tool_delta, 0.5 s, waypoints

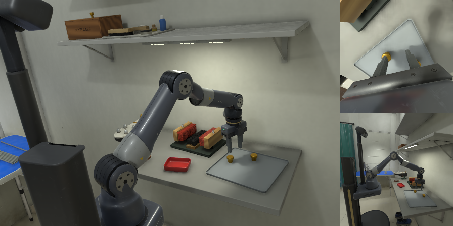R 226 636 1170, 0 100 0, 86 0 51, 51. Base. Camera 697, -4 35 94, 99 11 0

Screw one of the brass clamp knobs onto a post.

R493464526500500500500 B500500500
